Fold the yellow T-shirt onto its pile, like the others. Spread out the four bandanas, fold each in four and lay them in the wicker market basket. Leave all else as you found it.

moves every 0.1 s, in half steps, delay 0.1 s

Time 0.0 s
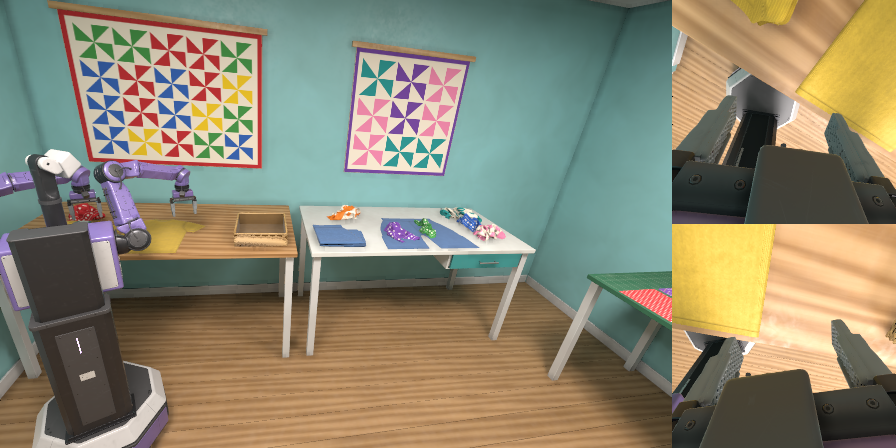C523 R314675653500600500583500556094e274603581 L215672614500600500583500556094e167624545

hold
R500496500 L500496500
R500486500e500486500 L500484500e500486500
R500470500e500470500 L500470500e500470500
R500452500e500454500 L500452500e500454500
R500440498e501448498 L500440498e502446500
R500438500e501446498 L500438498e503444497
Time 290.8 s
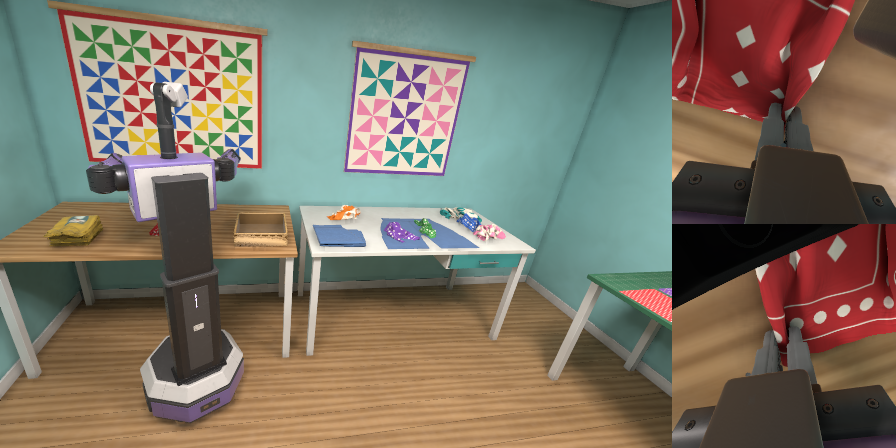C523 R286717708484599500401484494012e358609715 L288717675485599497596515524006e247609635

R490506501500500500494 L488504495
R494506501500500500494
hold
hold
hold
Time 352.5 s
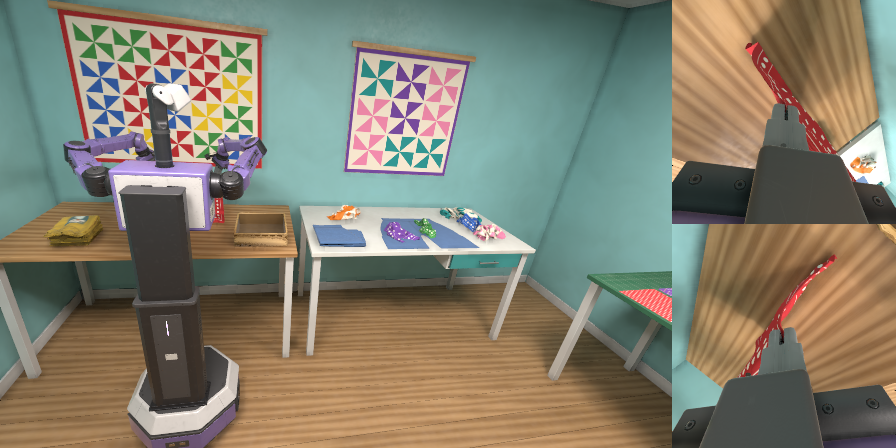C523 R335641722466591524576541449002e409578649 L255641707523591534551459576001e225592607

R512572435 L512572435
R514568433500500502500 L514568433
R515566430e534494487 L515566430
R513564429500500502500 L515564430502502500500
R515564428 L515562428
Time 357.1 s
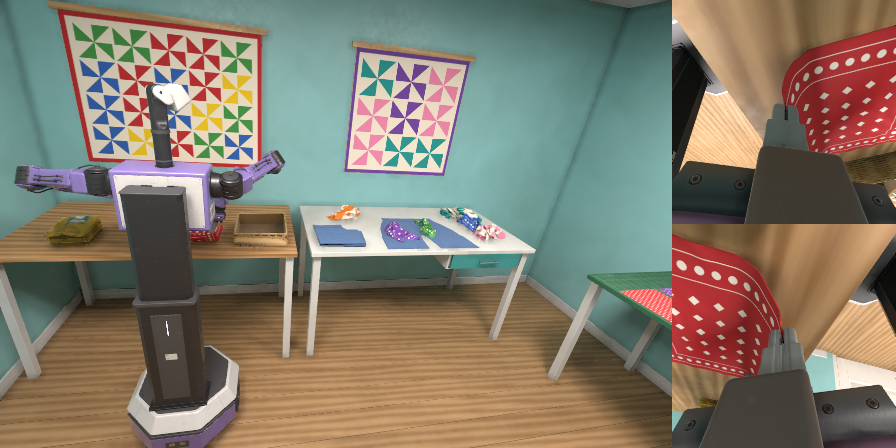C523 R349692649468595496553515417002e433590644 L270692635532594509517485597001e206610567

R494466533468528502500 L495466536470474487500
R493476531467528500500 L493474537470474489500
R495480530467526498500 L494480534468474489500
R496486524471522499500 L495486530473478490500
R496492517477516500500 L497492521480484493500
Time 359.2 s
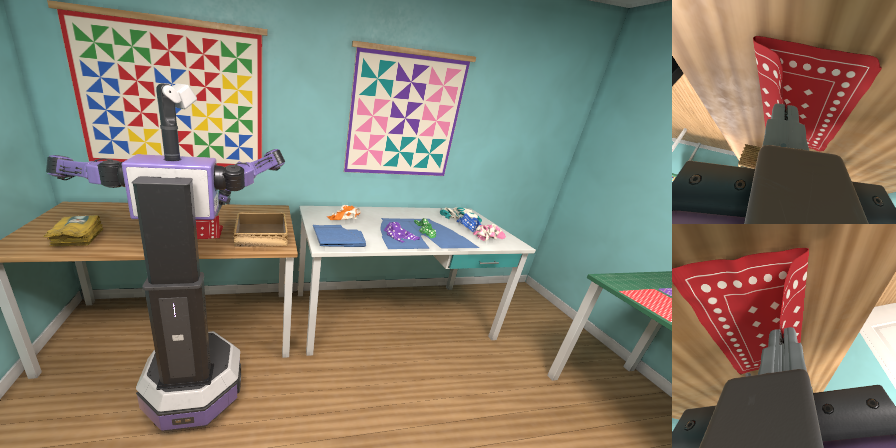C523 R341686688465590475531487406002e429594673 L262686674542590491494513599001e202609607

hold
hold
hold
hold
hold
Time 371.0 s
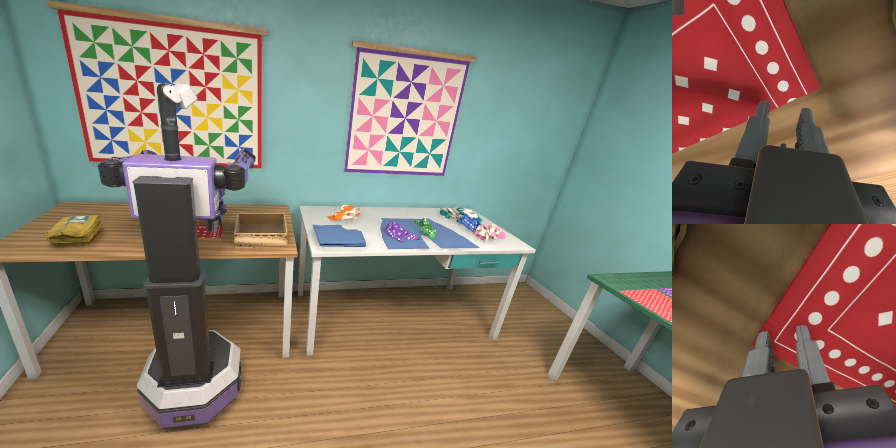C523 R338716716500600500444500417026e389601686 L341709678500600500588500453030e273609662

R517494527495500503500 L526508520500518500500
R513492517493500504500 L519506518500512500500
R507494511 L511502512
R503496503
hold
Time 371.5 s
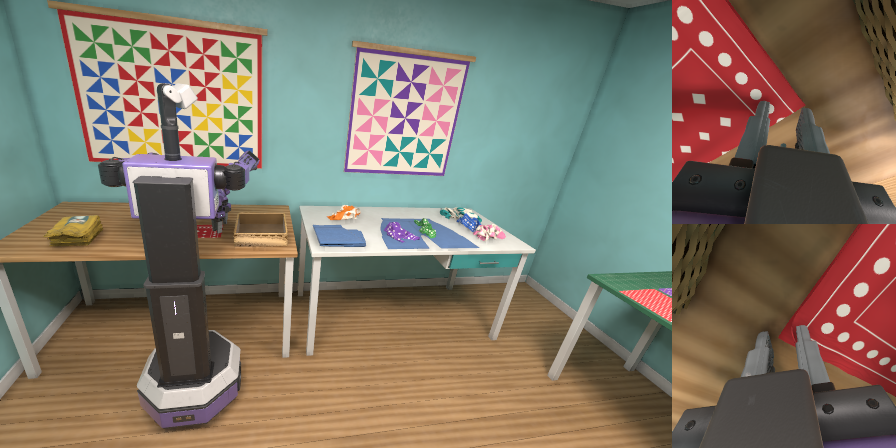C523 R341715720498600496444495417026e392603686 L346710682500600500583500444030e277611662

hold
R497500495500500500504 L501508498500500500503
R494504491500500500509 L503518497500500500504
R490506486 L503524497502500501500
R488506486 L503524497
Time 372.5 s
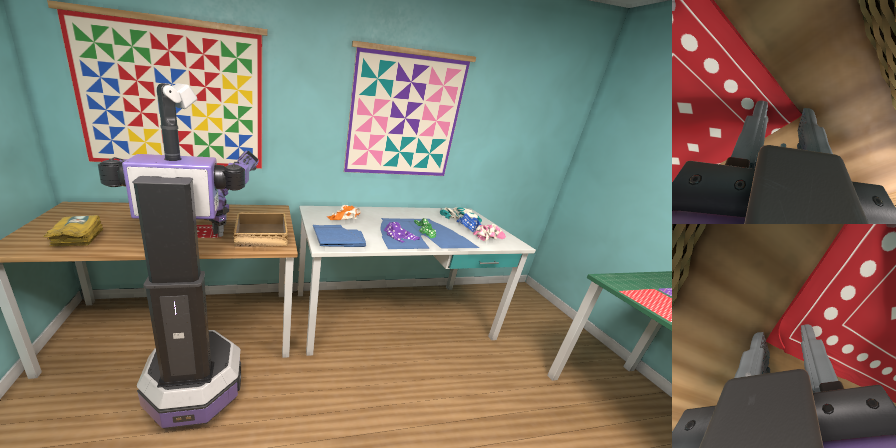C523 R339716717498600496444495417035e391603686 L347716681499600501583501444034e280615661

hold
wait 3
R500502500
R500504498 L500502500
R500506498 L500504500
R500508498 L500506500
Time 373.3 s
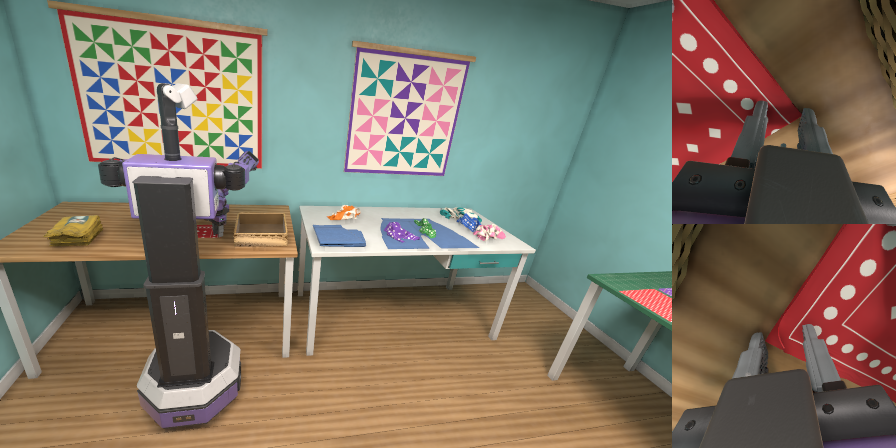C523 R339716717497600496444495417038e391603686 L347716681499600501583501444034e280615661

R500508500 L500506500
R500508500 L500506500
R500508500500500500497 L500506500
L500508500
R500508498498500500497 L498508500500500500494
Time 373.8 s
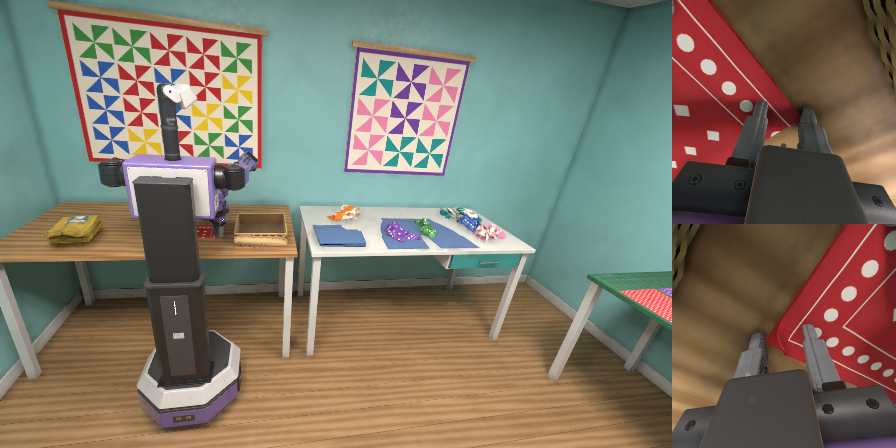C523 R339717717497600496444495417036e391604686 L347717681499600501583501444034e280616661

R499506496 L497508503
R499506494496500501497 L497508503500500500494
R498508492 L495506503
R496506493496500501495 L495506503500500502497
L493504504
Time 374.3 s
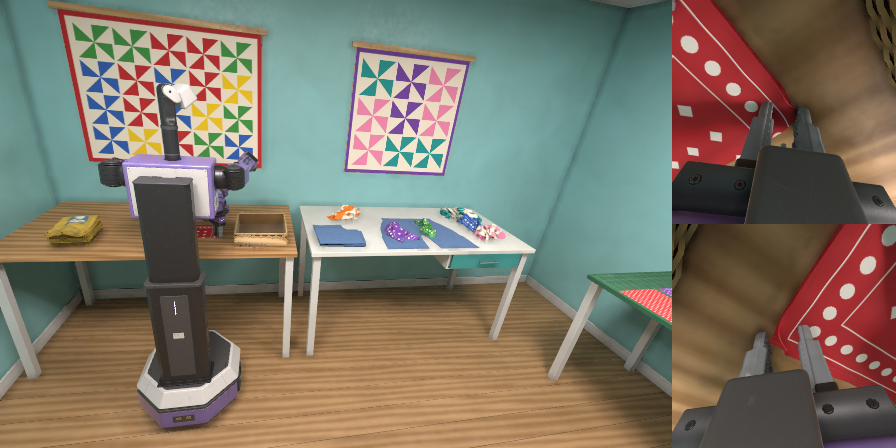C523 R338717717496600496444495417030e391604686 L347717681499600502583502444024e280616661

R496506493496500501496 L495504503499500502495
R496508493 L493506504
R496506493497500503496 L495506503500500502496
R496506493495500503500 L493504504
R498506492495500503496 L493504506503500503493
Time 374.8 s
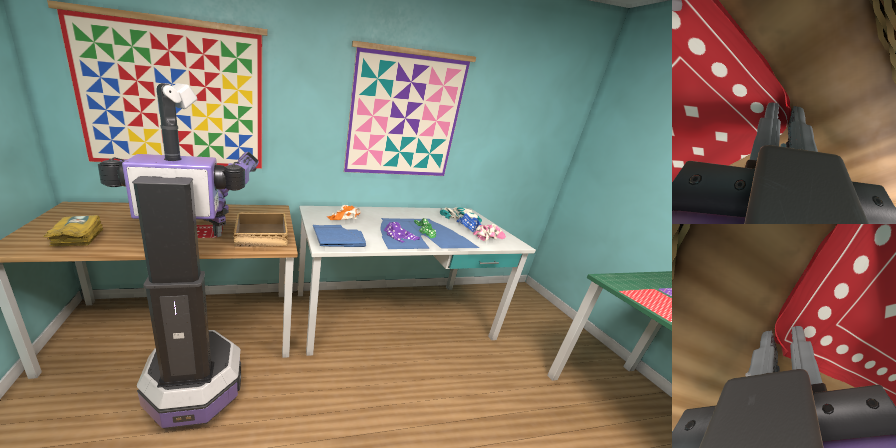C523 R337717716495600494444493417018e391605686 L346717682498600502583503444013e280616661

R498508492493500504500 L489504507504500507494
R496506493493500504493 L491506506504500507495
R493506489493500504493
R494506491495500503495 L495504503
hold
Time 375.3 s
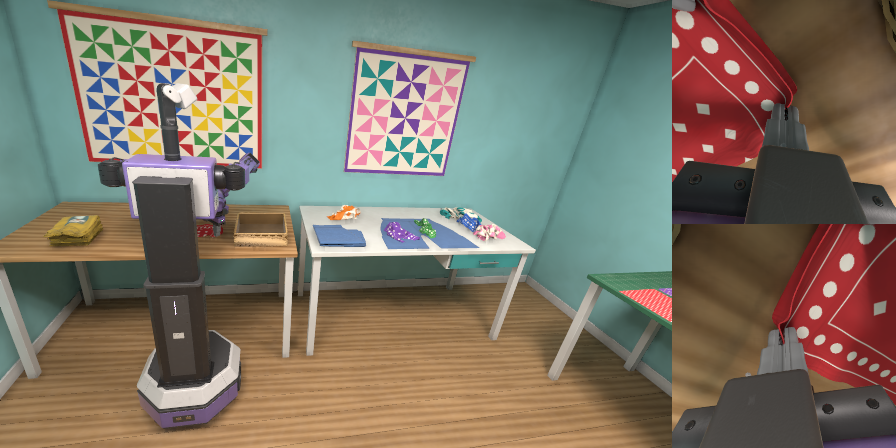C523 R337717714493599490444488418004e392606686 L344717683494600504583507444001e281615661

L497506503
hold
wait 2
R498500499500500498500 L496500501
R498494499 L494494500500500498500
R496484501499502496500 L493484498501498496500
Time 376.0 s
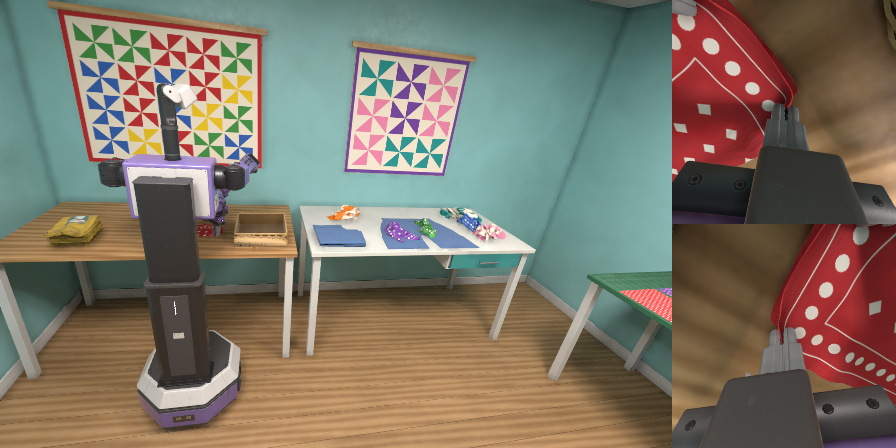C523 R336717714492599489444487418002e393606686 L344717683494600505583507444001e281615661

R494476501501502496500 L493474496500498494500
R494474501500502494500 L495472495500498494500
R496478499501502496500 L495476497
hold
L498496500500500498500
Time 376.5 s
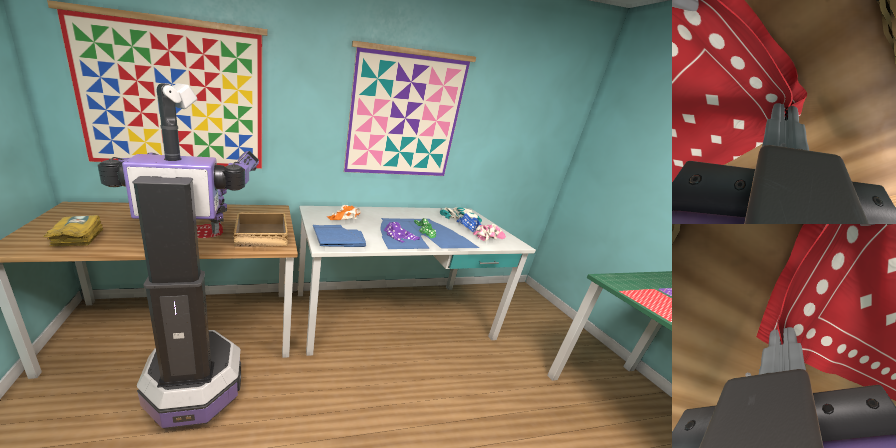C523 R335713714495599489443489419002e391603686 L343713682498600505583504445001e276611662

L500500500
hold
hold
R505506503504498499500 L506508499498500500500
R510514506506498500500 L514514498497500503500
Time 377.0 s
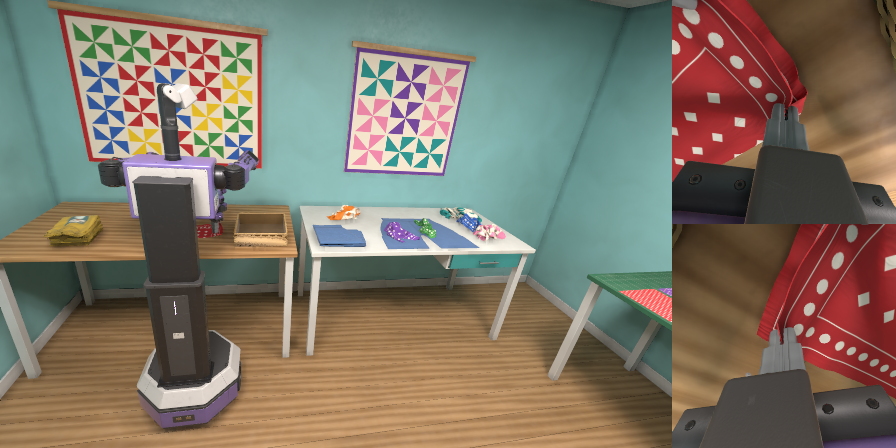C523 R335712714495599489443489419002e391602686 L343712682499600505583504445001e276611662

R512516505506498500500 L516518498
R510514506504498501500 L514514497497502503500
L508510498
L503504497
hold
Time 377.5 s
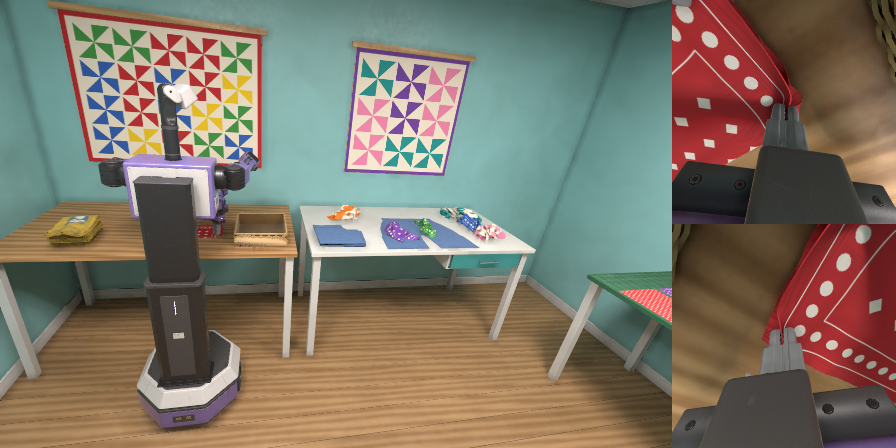C523 R337715715495600492444491418002e392603686 L345715682497600503583504445001e279613662

hold
hold
R502498508502498500514 L507498494500500500512
R505496511504498499529 L510496491498502500525
R505496513 L512494491
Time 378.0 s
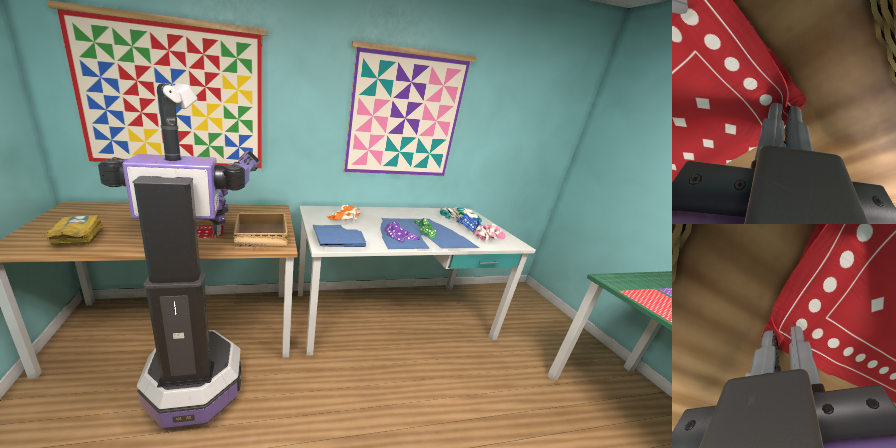C523 R338715716496600493444492417031e392603686 L346715681497600502583504444026e280614661

R507494513504500499507 L511492493500502502503
R507494511504500499500 L511492493
R507492511504500499504 L511492493503500503500
L509492494
R503496505 L507494494
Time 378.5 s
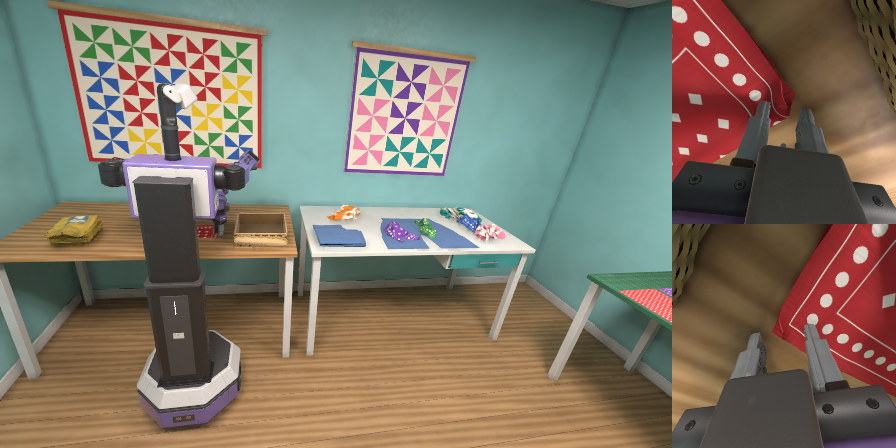C523 R339714718496600496444494417042e392602686 L348713680495600503582506444029e282613661

hold
R500498502 L502498500500500500503
L500500500
hold
hold
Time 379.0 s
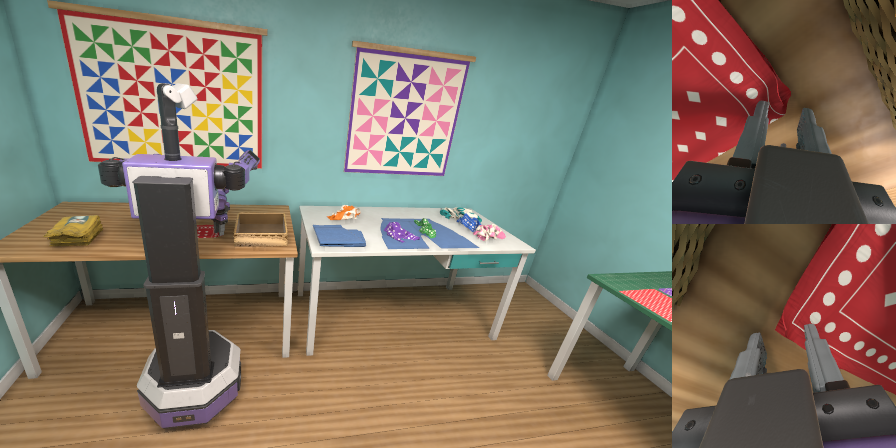C523 R339713719497600496444494417042e393602686 L349713680495600503582506444032e283612661

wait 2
R501506496 L499504504500500502500
R500510492 L498510509500500502497
R501514489 L497514511
R501514489500502500500 L497514511500500502500
R501514489 L497512511
R500510492 L498510509502500501500
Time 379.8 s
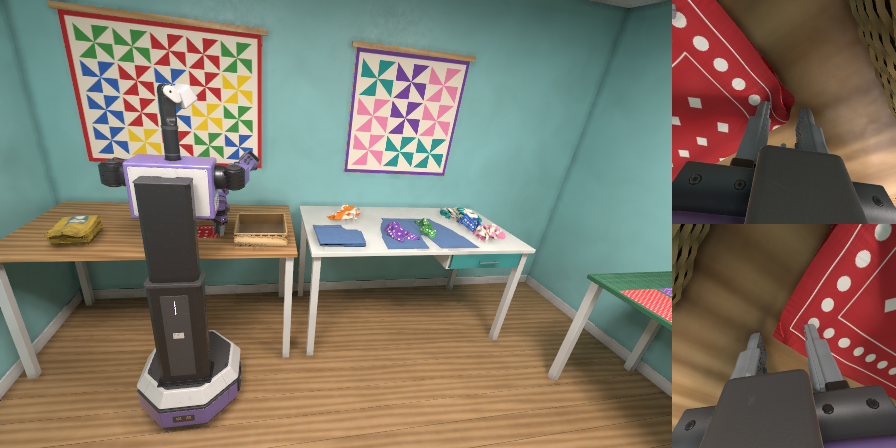C523 R339715717497600496444494417042e392603686 L348715681494600504582507444029e284614661

hold
R500502498
hold
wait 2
R500504500 L500502500
R500506500 L500506500
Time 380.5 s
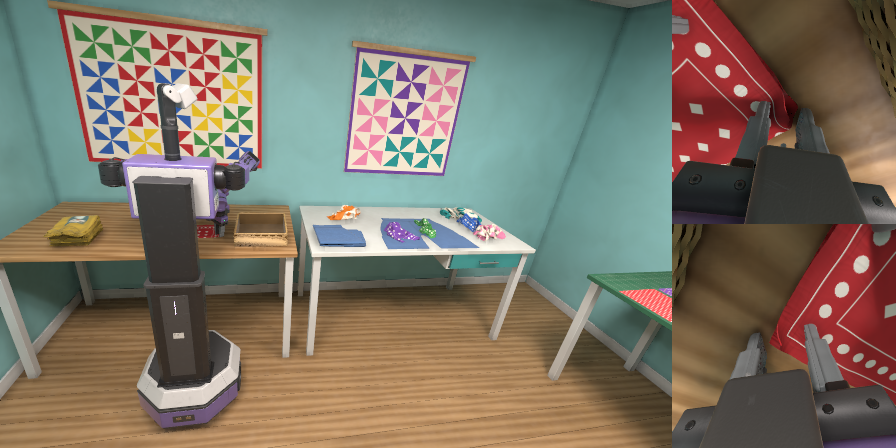C523 R339717716497600496444494418042e392604686 L348716682493600505582508444029e285615661

R500508500 L500508500
R500508500 L498508500
R500510498 L498506500
R500508498 L498506500
L498508500
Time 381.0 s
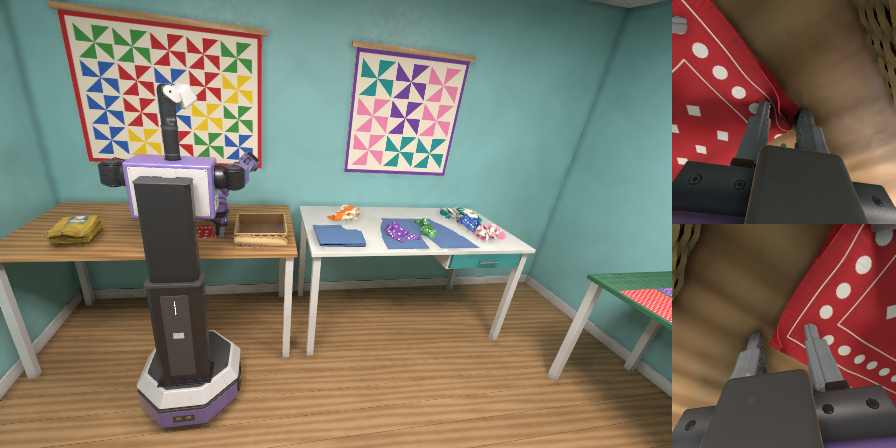C523 R339717716497600496444495418042e392604686 L348717682493600505582508444029e285615660

R500508498498500500494 L499508502500500500495
R497508497 L497506503500500502500
R496508493498500500495 L495506505500498502496
R494506493 L493504506
R494506493501500498494 L491504506497500497495
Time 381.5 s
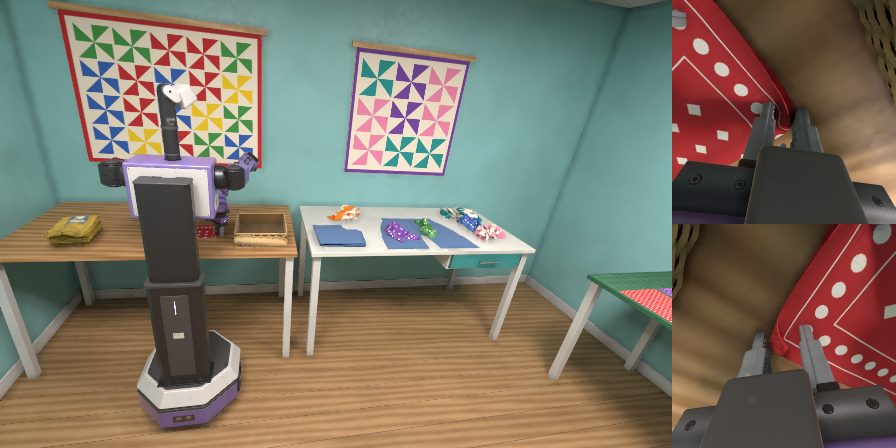C523 R339717716497600496443495418032e392604686 L348717682493600505582508444021e285616660

R494506493507500494500 L489504507494500493500
R497506495514500490497 L493504504491500488497
R496506493517500487500 L493504504490500484500
R497508495519500487496 L493506504490500484493
R497508495517500487500 L489506507491500488493
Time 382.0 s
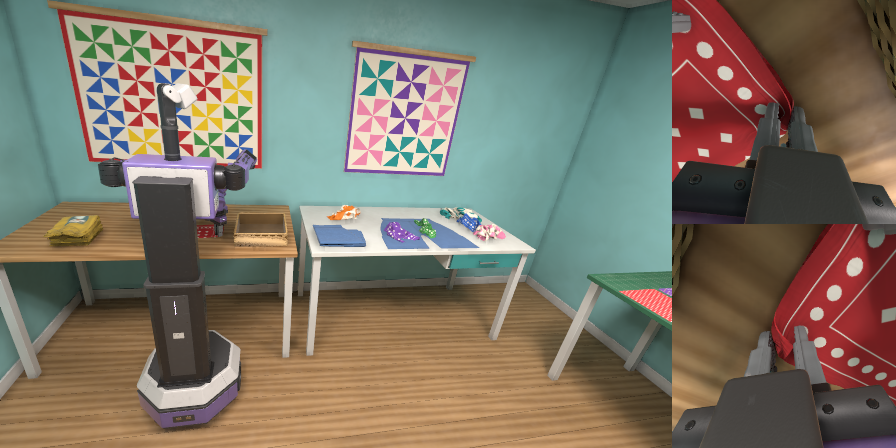C523 R338717715501600503443503418022e388601686 L347717683499600501583501444013e280617661

R497510495514500490497 L491508506
R497510495508500492500
R497510495505500495496
R497510495 L497508503
R497510495501498498495 L497506503
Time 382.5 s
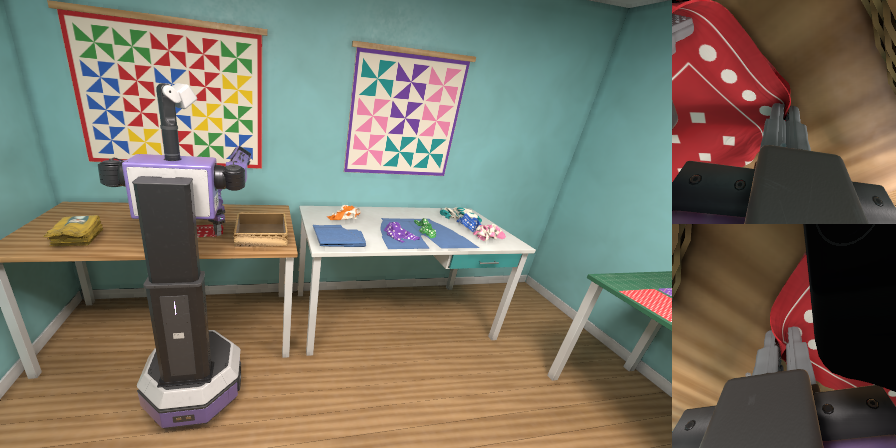C523 R337717713508599512444515419010e381598685 L346717684505600497583494444003e277618661

R496512493500500500495
R496510493
hold
R499508496
L497508503
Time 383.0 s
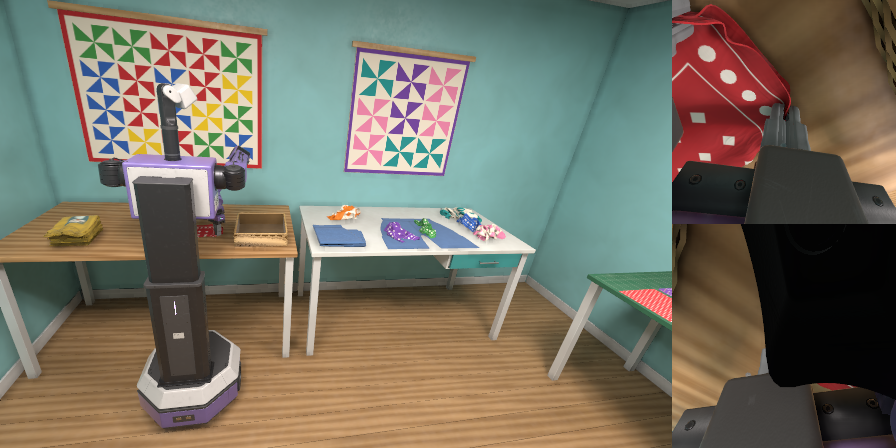C523 R337717713508599514444516419003e380597684 L346717684505600497583494444003e276618661

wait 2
R500508498494500501500 L497506503502498501500
R498506499488500503500 L497504503505498503500
R496504499481500507500 L494502501510498506500
R496500499476500510500 L494496500513498509500
R494490500472502513500 L491486498518496512500
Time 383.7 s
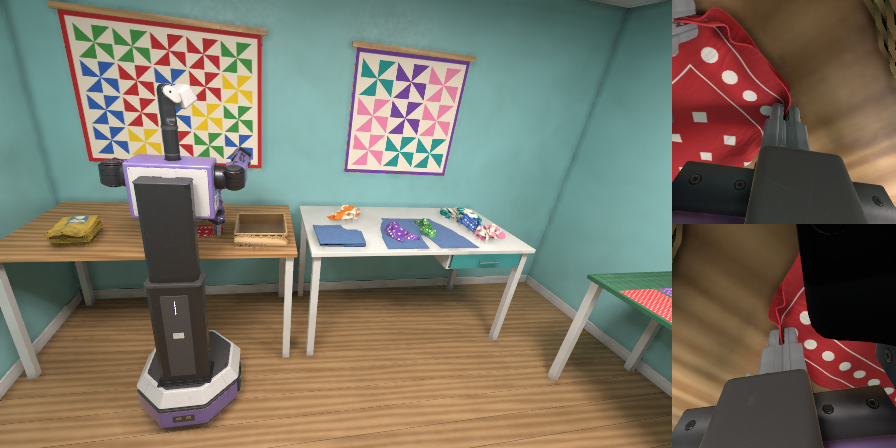C523 R336717712506600507444509418003e382599685 L345717684503600501583498445003e277617661

R491480496468506512500 L489476497520494514495
R482464494475512506500 L481462497520490505500
R471454493483518498500 L469454493516484498500
R463448491492522492500 L461448491510482491500
R456446490494522491500 L456446490508482490500
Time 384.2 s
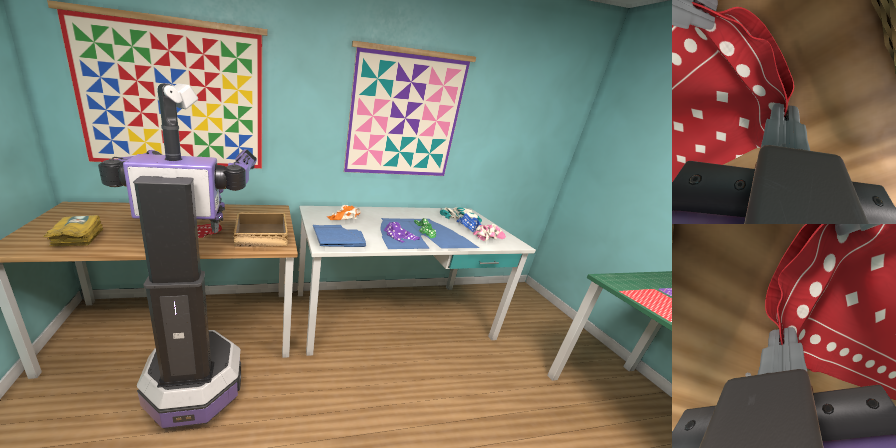C523 R333711711501599489437491423003e388602686 L341710683498599514587509451002e276608662

R457446492496522491500 L456446490508482492500
R459446492498526490500 L459446492510478491500
R463446491499528488500 L461446491511474493500
R463444491499532488500 L461446491511472493500
R459448492499534488500 L458450490511468493500
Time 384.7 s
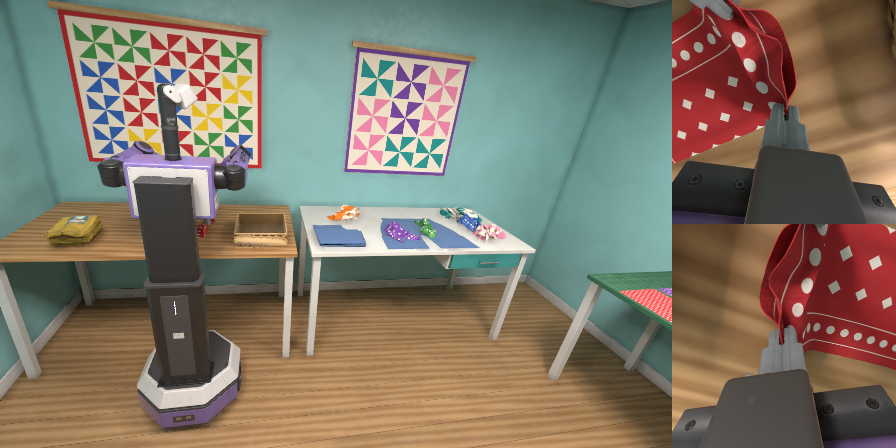C523 R324699710506599485423495436003e381596684 L332698682502598522594506467002e263598661

R454456489499536490500 L454456489512466491500
R450466490499538490500 L450466488512462491500
R450476490498538492500 L448476489510462491500
R450484490498536492500 L448484489508462492500
R454490491499532494500e460508488 L452490490506466492500
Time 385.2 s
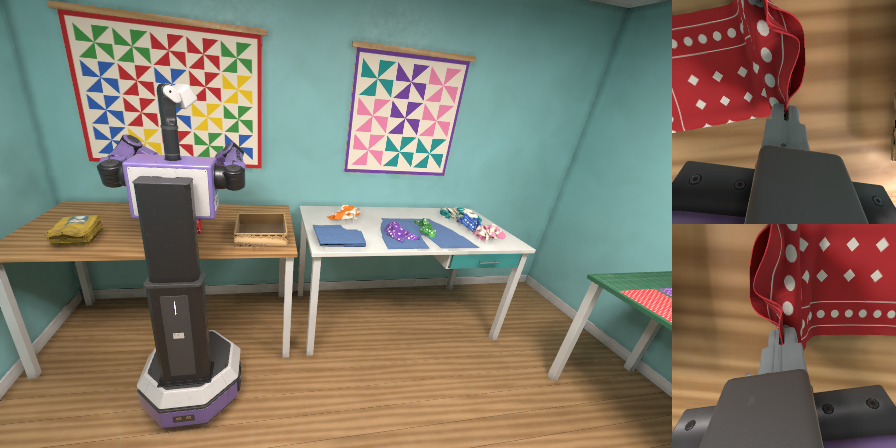C523 R312690707509598482407502463003e371594682 L320689679501595531600500496002e250590657

R461492491499526496500e462506489 L459494492507472494500
R471496493500520498500 L469496493505480497500
R483498496500512498500 L483498496503488497500
R494500500500506500500
L498500500500498500500
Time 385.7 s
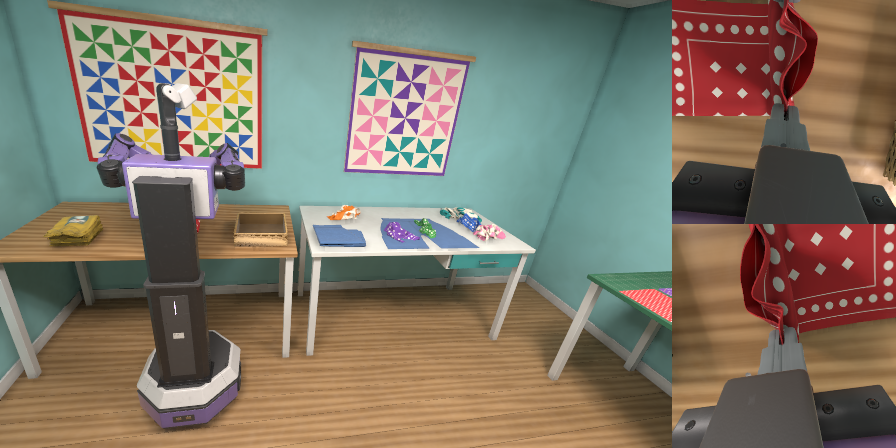C523 R306689706509598480403504476003e365594680 L314688678500594534599496510002e245590655

hold
hold
hold
R502500500 L502500500 B500500501
R504500501 B500500503
R506500500500502500500 L504500501 B500500505
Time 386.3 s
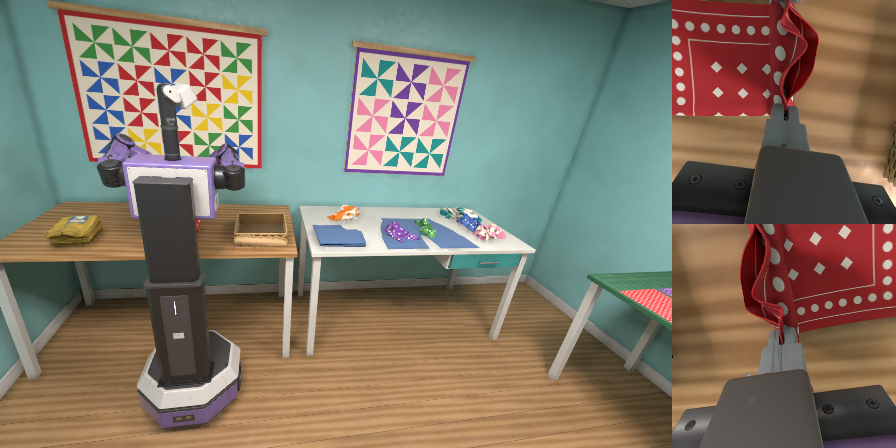C523 R306689706508598480403503476003e365595680 L314688678500594534599497511002e245590655

R506500500 L506500500 B501500507
R508500500 L508500500500502500500 B501500509
R513500503500504500500 L510500499 B501500512
R517500502 L513500501500504500500 B501500514
R521500501500506500500 L516500500500504500500 B501500515
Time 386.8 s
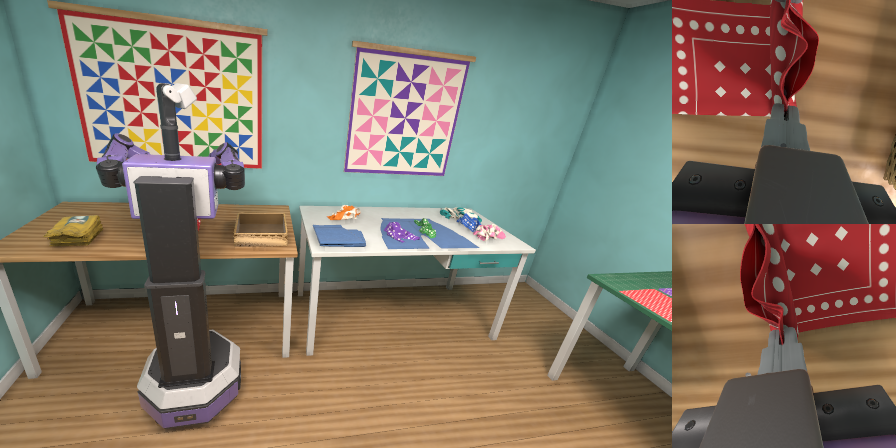C523 R305689706508598480403503475003e364594682 L312689677499594534599497513002e244590653

R525500502500506500500 L519500501500506500500 B501500516
R530500505500508500500 L523500500500506500500 B501500518
R534500504500508500500 L525500502500508500500 B502500520
R536500505500508498500 L527500501500508500500 B502500521
R539500507500508498500 L530500503500508500500e519510510 B502500522
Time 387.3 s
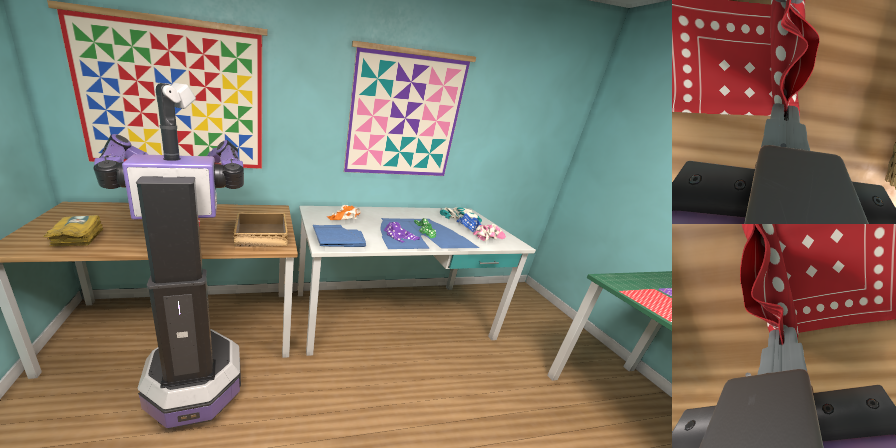C523 R303689705509598480404503474003e363591687 L311689677498594534599497514002e243590649

R541500508500508500500 L532500504500510500500 B502500523
R545498505500510500500 L536500503500510500500 B502500524
R547498507500512500500 L536500503500510498500 B502500524
R547498507500512500500 L538500503500510498500 B502500525
R550500508500512500500 L538498505500512500500 B502500525
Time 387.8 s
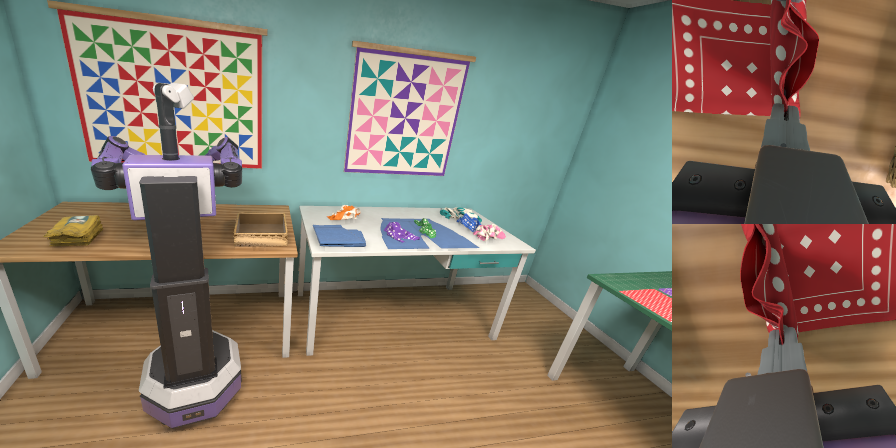C523 R302689705509598480404504473003e362588692 L310689677498594534599497515002e242592645

R550500508500512500500 L538498505500512500500 B502500525
R551500508500512500500 L540500504500512500500 B502500525
R551500508500512500500 L540500504500512500500 B502500525
R551500508500512500500 L541500506500512500500 B502500525
R552500510500512500500e538482505 L538500505500512500500 B502500524
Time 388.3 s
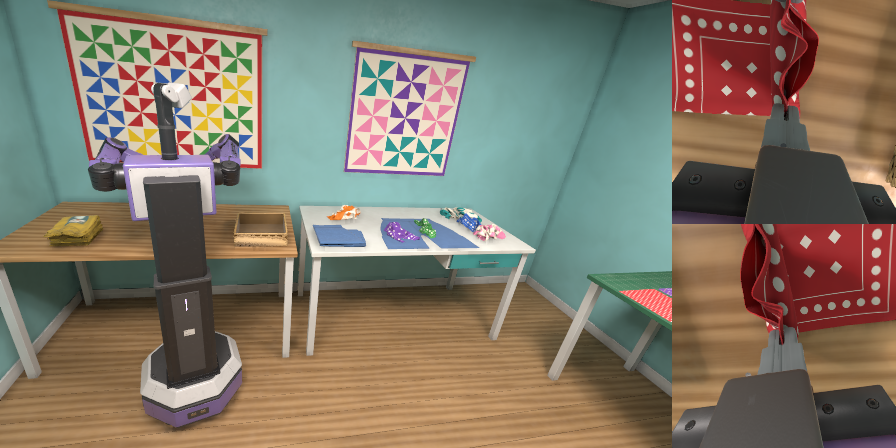C523 R302689705509598480404503473003e362585698 L310689677498594534599497515002e243593640

R550500508500512498500 L538500505500510498500 B502500524
R550500508500512498500 L538500505500510500500 B502500523
R547498507500510500500 L538498505500510500500 B502500522
R548500509500510500500 L536500503500512500500 B502500520
R546500509500510500500 L536500503500512500500 B501500519
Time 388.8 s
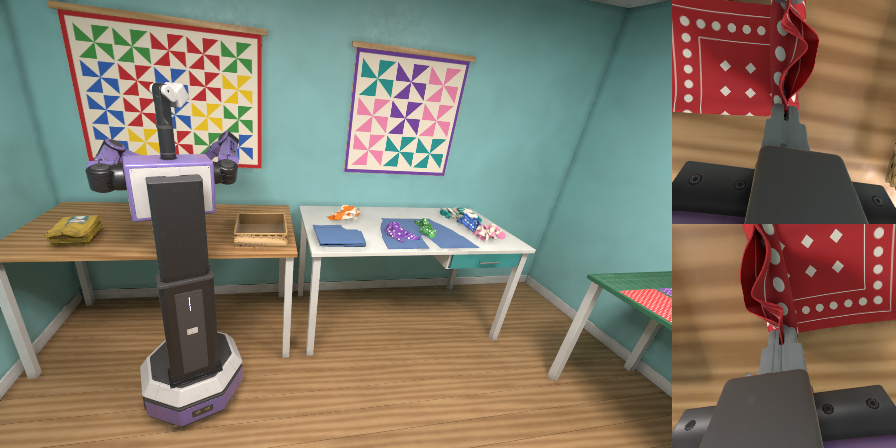C523 R303689705509598480404503474003e361582702 L311689677498594534599497514002e244594636

R545500507500510498500 L532500504500510500500 B501500517
R541500506500510500500 L532498504500508500500 B501500516
R536498505500508500500 L528498503500508500500 B501500514
R533500506500508500500 L526500504500508500500 B501500512
R530500505500506500500 L523500502500508500500 B501500510
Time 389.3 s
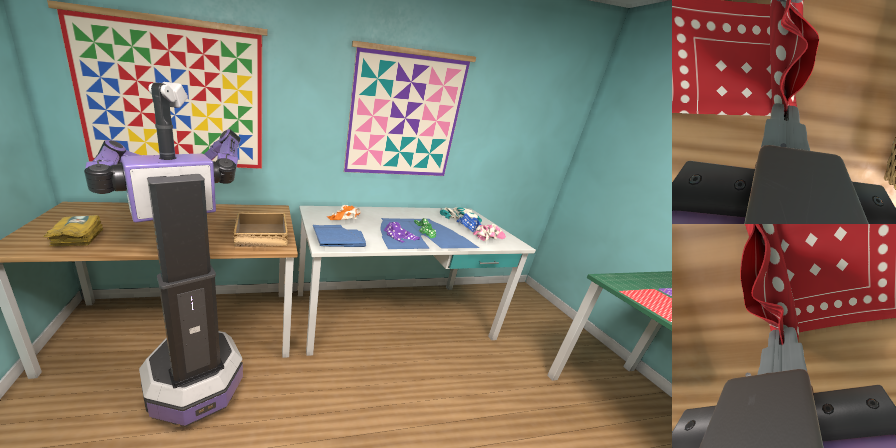C523 R305689706509598480403503475003e362580705 L312689677498594534599497513002e245594634

R526500506500506500500 L519500503 B501500508
R521500503500506500500 L517500502500504498500 B501500507
R517500504 L513500501500504500500
R513498503500504500500 L511500501 B500500502
R513500501 L509500502500502500500
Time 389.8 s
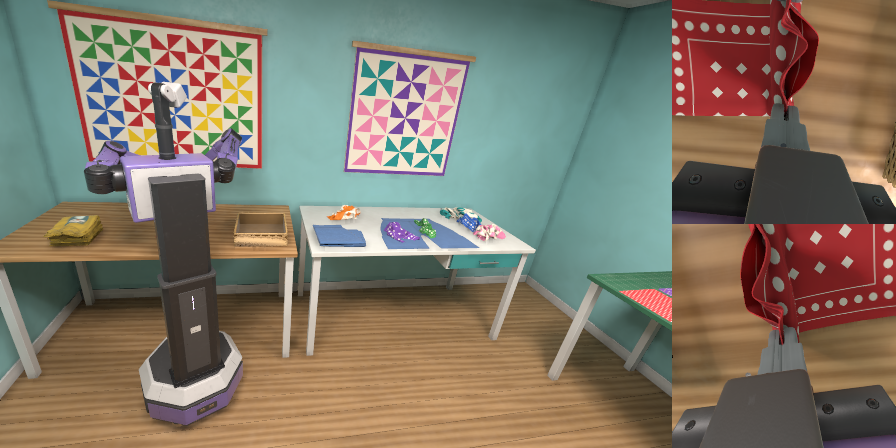C523 R307689706508598480403503477003e363579706 L314689678499594534599497511002e246595633

R510498499
R508500500502502500500 L506500500500502500500
hold
hold
hold
